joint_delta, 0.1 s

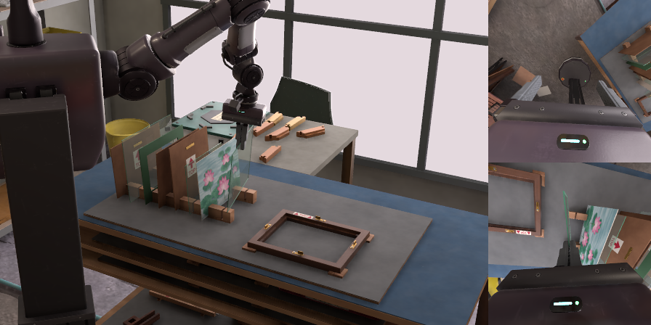R joints 24 130 -59 118 -45 23 130, 250 -530 238, 5 7 -100, 51 86 9, 1. L joints 144 29 -117 108 -78 44 162, 427 118 443, 0 0 -100, 0 -100 0, 110. Torso joints 881. Base. Camera -1498 -44 1005, 88 -25 -41, -27 -96 0

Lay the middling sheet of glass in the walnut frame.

R489516484494519516398499 L501503501503500499501500 B500500500
